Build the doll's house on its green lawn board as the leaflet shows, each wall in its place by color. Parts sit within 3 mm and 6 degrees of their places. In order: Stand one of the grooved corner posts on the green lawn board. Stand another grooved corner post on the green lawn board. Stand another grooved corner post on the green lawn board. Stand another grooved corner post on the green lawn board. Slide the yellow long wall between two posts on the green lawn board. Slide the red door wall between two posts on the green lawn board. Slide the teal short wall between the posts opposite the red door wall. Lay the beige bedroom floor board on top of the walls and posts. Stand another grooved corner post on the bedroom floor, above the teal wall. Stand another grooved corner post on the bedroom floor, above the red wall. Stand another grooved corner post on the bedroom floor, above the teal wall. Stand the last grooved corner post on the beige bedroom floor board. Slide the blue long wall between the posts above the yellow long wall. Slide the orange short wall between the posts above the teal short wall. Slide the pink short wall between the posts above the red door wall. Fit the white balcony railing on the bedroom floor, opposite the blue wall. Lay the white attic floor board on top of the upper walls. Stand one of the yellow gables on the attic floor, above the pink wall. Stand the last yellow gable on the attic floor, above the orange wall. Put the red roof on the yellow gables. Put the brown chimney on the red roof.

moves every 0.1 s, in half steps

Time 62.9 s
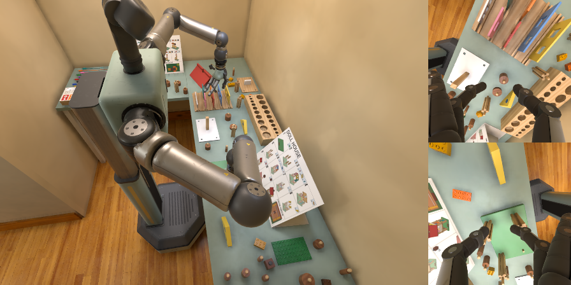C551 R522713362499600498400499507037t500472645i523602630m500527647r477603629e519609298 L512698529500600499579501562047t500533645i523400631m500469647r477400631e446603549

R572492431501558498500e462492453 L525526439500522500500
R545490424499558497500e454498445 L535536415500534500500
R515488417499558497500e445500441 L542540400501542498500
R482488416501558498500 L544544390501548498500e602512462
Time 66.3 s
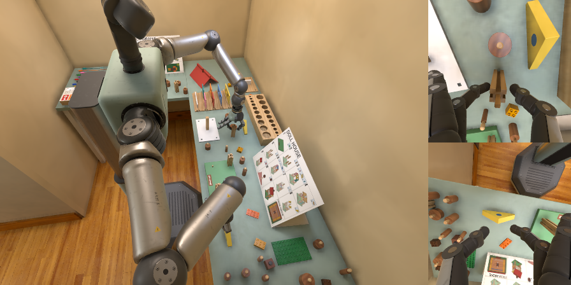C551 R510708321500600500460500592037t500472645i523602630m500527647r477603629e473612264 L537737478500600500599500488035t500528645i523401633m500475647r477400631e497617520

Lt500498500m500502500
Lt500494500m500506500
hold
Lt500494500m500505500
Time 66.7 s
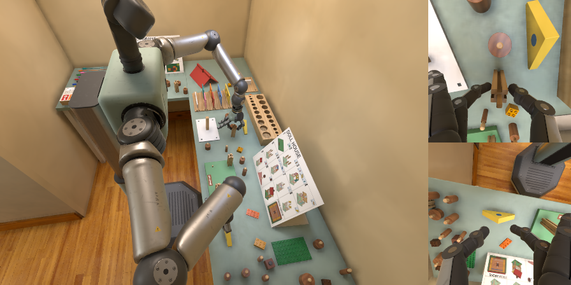C551 R510708322500600500460500592037t500472645i523602630m500527647r477603629e473612264 L537737478500600500599500488029t500525645i523401633m500478647r477398630e497617520

Lt500494500m500506500
Lt500494500m500502500
Lt500495498i500497497m500509497r500499499
Lt500486494i500499499m500523489r500502501
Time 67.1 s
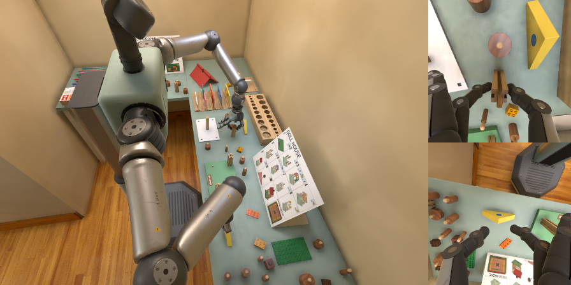C551 R510708322500600500460500592037t500472645i523602630m500527647r477603629e473612264 L537736478500600500599500488023t500520646i523401633m500480648r477399630e497617520

Lt500478489i500502502m500536480r500505504
Lt500476488i500504503m500537479r500507505
L497494501i500505504r500505504
L497466501i500505504r500503502
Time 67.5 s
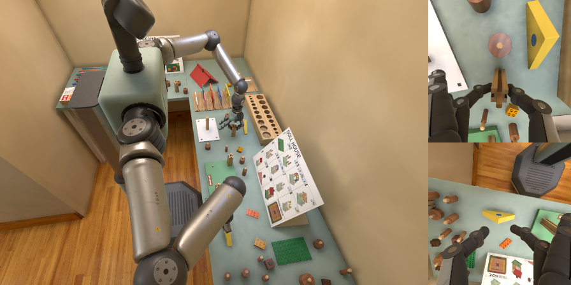C551 R510708322500600500460500592037t500472645i523602630m500527647r477603629e473612264 L537736478500600500599500488018t500518644i523406636m500483646r477409639e497617520

L495436496500502500500t500478490i500505504m500535481r500501501
L484420476500514500500e498450505
L470418454500528500500r500502501e505446493
L460442432500538500500
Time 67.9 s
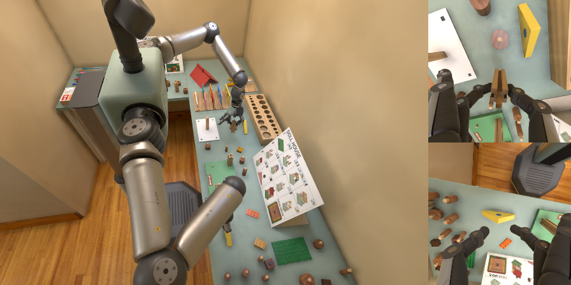C551 R510708322500600500460500592037t500472645i523602630m500527647r477603629e473612264 L534721473500600500597500477018t500518644i523412641m500483646r477411640e496607521

L454472416500546500500
L451494413502550501500r500503502
L456500417502550501500r500504502
L456502422499550502500
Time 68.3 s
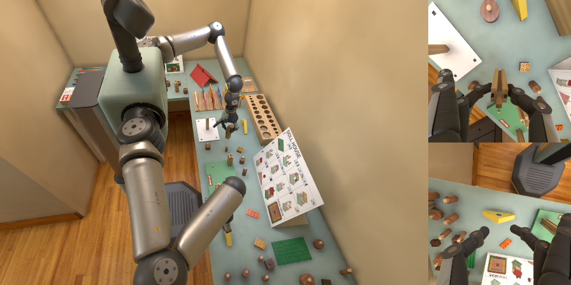C551 R510708321500600500460500592037t500472645i523602630m500527647r477603629e474611264 L524717454500600501583500444018t500518644i523413641m500483646r477414642e503605512

L455500423499550502500
L454502425500550500500r500503501e535496435
L455502423500550500500e535500426
L456502422500548500500r500504502e532504422
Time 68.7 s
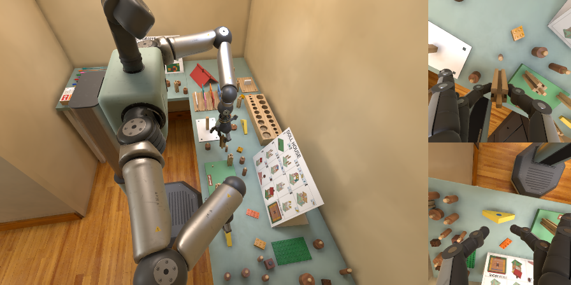C551 R510708321500600500460500591037t500472645i523602630m500527647r477603629e473612264 L515718437500600501556500417018t500518644i523413641m500483646r477419643e511605498

L454502421500546500500r500504502
L456502426499542502500
L460500432499536502500
L468500444500528500500
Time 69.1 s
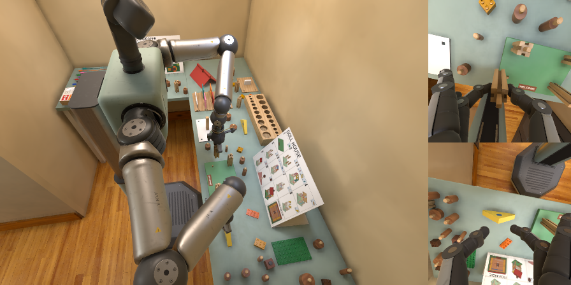C551 R510708321500600500460500592037t500472645i523602630m500527647r477603629e474612264 L506718420499600501527501404018t500518644i523413641m500483646r477422645e516607481

L474500456500520500500
L481500470500514500500
L487500481498508499500
hold
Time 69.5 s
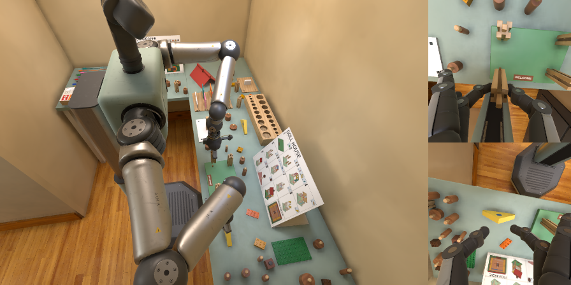C551 R510708321500600500460500591037t500472645i523602630m500527647r477603629e474612264 L502719412500600501516501401018t500518644i523413641m500483646r477422645e517608472

L496498500
L497498501500500500500
hold
L499502502
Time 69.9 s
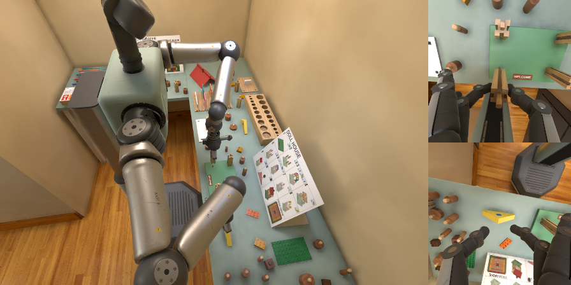C551 R510708322500600500460500591037t500472645i523602630m500527647r477603629e474612264 L502719412500600500515501401018t500518644i523413641m500483646r477422645e517608472

L499516502499500502500
L498532504500498504500
L498534504
L499528502
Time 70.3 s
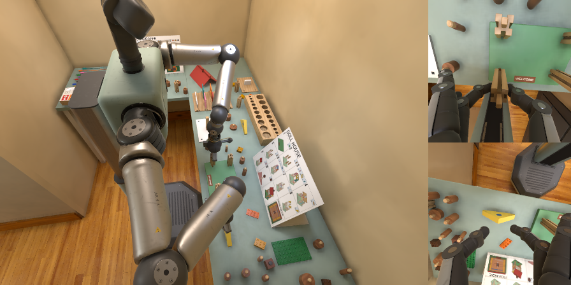C551 R510708321500600500460500592037t500472645i523602630m500527647r477603629e474612264 L502724412498600501516501401018t500518644i523413641m500483646r477422645e517612472

L499516502
L497508503
hold
L497500501
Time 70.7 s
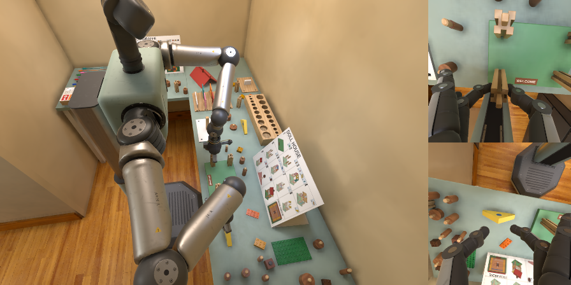C551 R510708321500600500460500592037t500472645i523602630m500527647r477603629e474612264 L502727412498600501516501401018t500518644i523413641m500483646r477422645e517614471

hold
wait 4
L499502502
L498506504498498499500
L498508504
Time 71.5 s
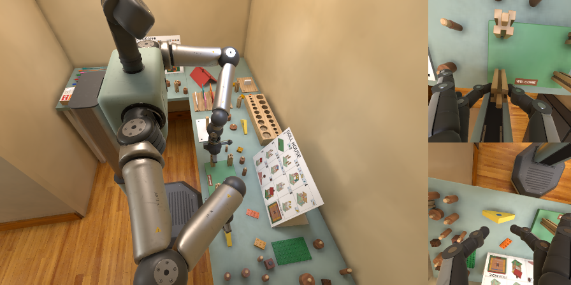C551 R510708321500600500460500592037t500472645i523602630m500527647r477603629e474612264 L502728412498600500517501401018t500518644i523413641m500483646r477422645e517615472

L499508502
L497510501
L497510501
L497510501
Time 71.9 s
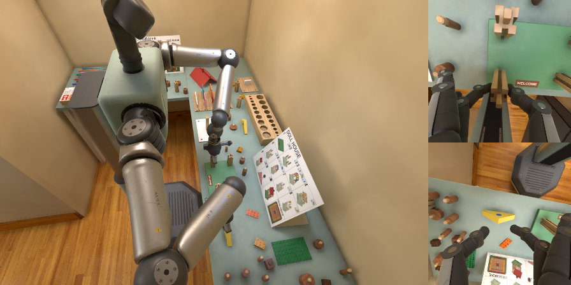C551 R510708321500600500460500591037t500472645i523602630m500527647r477603629e474612264 L502730412498600500517500401018t500518644i523413641m500483646r477422645e517616472

L497510501
L497510501
L499508502
L497498501
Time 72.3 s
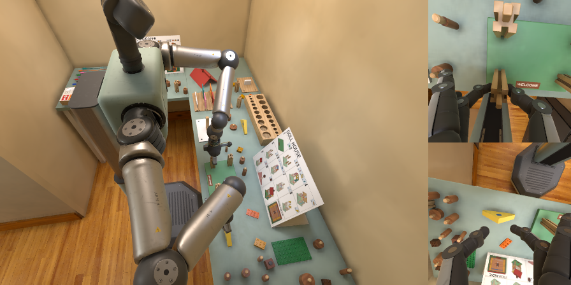C551 R510708321500600500460500592037t500472645i523602630m500527647r477603629e474612264 L502732412498600500517500401018t500518644i523413641m500483646r477422645e517618471

hold
L499500502
hold
hold
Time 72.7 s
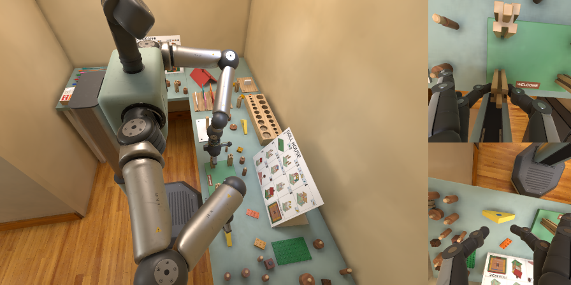C551 R510708321500600500460500591037t500472645i523602630m500527647r477603629e474612264 L502732412498600500517500401018t500518644i523413641m500483646r477422645e517618471

hold
Lt500483493i500499499m500528487
Lt500494498m500510497
Lt500501500i500499500m500500501
Lm500499500
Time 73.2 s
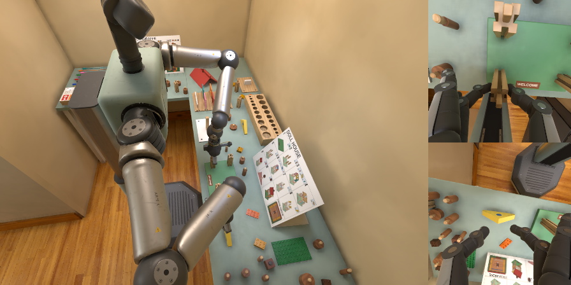C551 R510708321500600500460500592037t500472645i523602630m500527647r477603629e474612264 L502732412498600500517500401020t500519644i523415643m500482646r477422645e517618471

Lt500501500
Lm500500499
Lt500503500i500500501m500498499
Lt500507500i500495497m500494500r500492496
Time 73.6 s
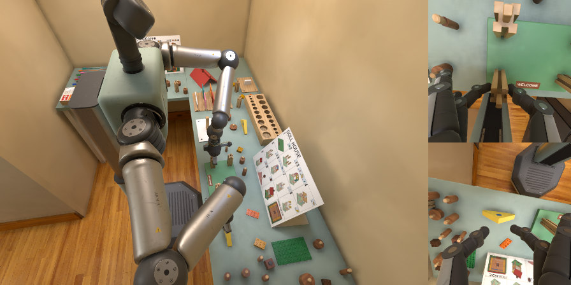C551 R510708321500600500460500592037t500472645i523602630m500527647r477603629e474612264 L502732412498600500517500401025t500522644i523412641m500479646r477422645e517618471

Lt500508500i500490493m500493500r500486492
Lt500506500i500490492m500496500r500486492
Lt500503500i500494496m500498500r500487491
Li500496497r500488491
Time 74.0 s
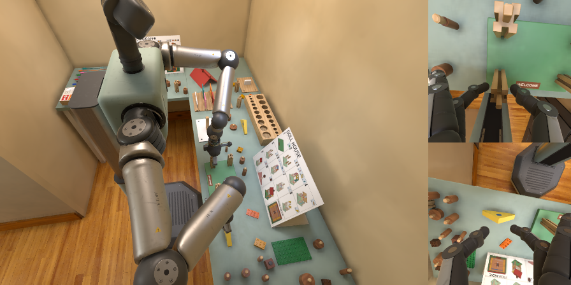C551 R510708321500600500460500591037t500472645i523602630m500527647r477603629e474612264 L502732412498600500517500401037t500528644i523404635m500474646r477405636e517618471

L497494501i500496497r500491493
L497476501i500494495
L498456504r500497498
L498448504
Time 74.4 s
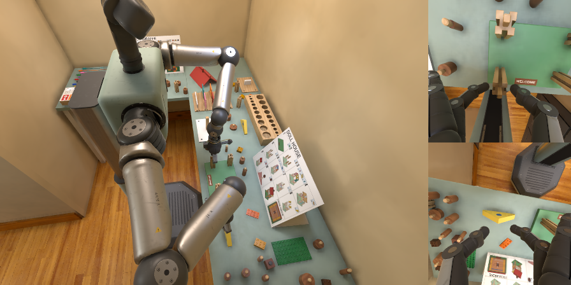C551 R510708321500600500460500592037t500472645i523602630m500527647r477603629e474612264 L503726413498600500517500402037t500528644i523399630m500474646r477397629e517614472

L497450501
L496458500501500498500i500499499
L497468501r500499499
L497486501
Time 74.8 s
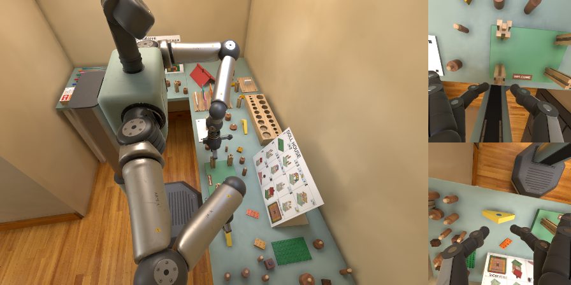C551 R510708321500600500460500592037t500472645i523602630m500527647r477603629e474612264 L502718412499600500517500401037t500528644i523398630m500474646r477399631e517608473

L499502502499500497500r500498498
L498506504
L497502503500500500500
hold
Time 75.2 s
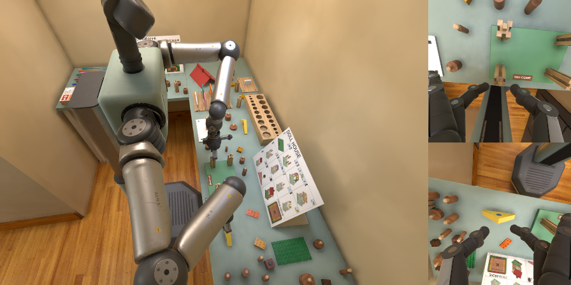C551 R510708321500600500460500592037t500472645i523602630m500527647r477603629e474612264 L502719413499600500517500401037t500528644i523399630m500474646r477399631e517608474

hold
Lt500500501
Lt500507503i500502502m500493503r500502501
Lt500522505i500511508m500479504r500511508
Lt500537502i500517512m500463502r500515510
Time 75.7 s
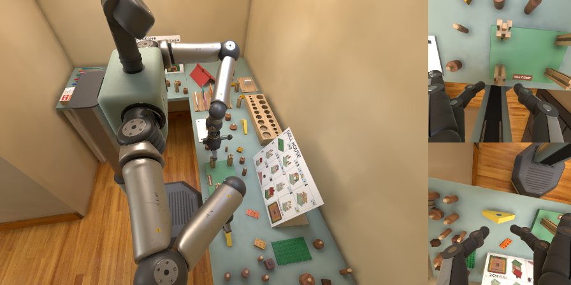C551 R510708321500600500460500592037t500472645i523602630m500527647r477603629e474612264 L502719412499600500517500401063t500540649i523405636m500460650r477408638e517608473

Lt500537499i500522513m500463498r500517510
Lt500530495i500518509m500476497r500511505
Lm500486497r500504501
Lr500499498
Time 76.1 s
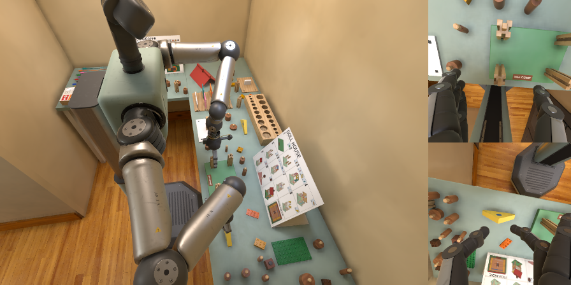C551 R510708321500600500460500592037t500472645i523602630m500527647r477603629e474612264 L502719412499600500517500401126t500573646i523425646m500428647r477427649e517608473

Lr500496497
L498496504t500500499i500502500m500501500r500501498
L502480521500496500500t500495500i500505500m500505500r500504498
L505466544500492500500t500492500i500508500m500508500r500508498
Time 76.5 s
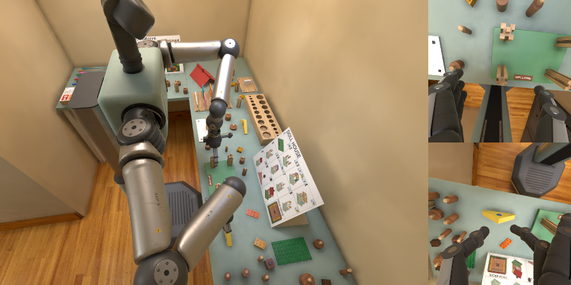C551 R510708321500600500460500592037t500472645i523602630m500527647r477603629e474612264 L503716415500600500519500402124t500572645i523430647m500430647r477432648e517607475

L509476578500484500500t500490500i500510500m500510499r500508498
L514492607500478500500t500490500i500510500m500510499r500508499
L517502621500474500500t500491499i500510499m500510499r500509499e460490616
L519502624500470500500t500493500i500510500m500510500r500509500e448490617
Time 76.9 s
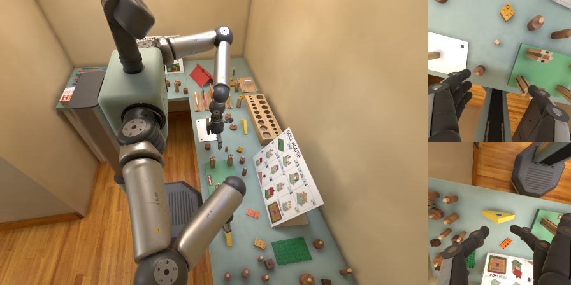C551 R510708322500600500460500591037t500472645i523602630m500527647r477603629e474612264 L507714438500600500536500407099t500560645i523443647m500443646r477443647e511603497

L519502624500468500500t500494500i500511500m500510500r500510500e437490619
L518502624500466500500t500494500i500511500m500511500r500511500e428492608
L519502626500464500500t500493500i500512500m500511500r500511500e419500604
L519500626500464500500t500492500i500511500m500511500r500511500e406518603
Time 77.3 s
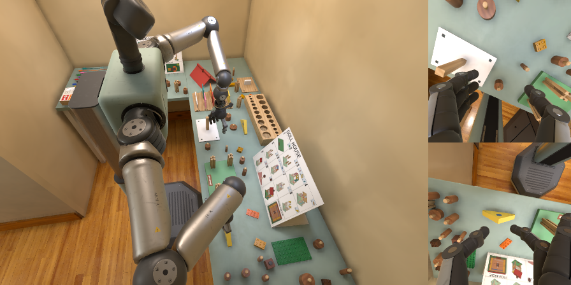C551 R510708321500600500460500592037t500472645i523602630m500527647r477603629e473612264 L510715462499600499556500417083t500555645i523455647m500454646r477454647e495602522

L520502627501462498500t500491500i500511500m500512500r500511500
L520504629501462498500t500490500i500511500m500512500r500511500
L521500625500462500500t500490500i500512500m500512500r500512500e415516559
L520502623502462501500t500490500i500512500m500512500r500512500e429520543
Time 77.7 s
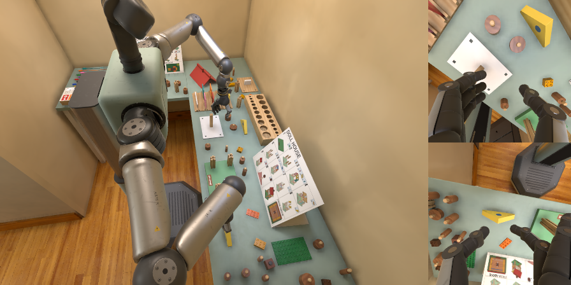C551 R510708322500600500460500592037t500472645i523602630m500527647r477603629e473612264 L515715494500600499580500440056t500543645i523470647m500470647r477469647e474606539

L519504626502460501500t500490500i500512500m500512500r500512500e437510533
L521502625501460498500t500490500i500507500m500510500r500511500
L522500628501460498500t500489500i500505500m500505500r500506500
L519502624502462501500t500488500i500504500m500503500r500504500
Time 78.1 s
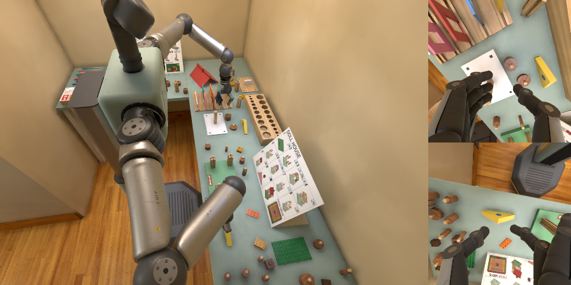C551 R510708322500600500460500592037t500472645i523602630m500527647r477603629e474612264 L520716522500600499594500466034t500532645i523479647m500481647r477480647e461608545

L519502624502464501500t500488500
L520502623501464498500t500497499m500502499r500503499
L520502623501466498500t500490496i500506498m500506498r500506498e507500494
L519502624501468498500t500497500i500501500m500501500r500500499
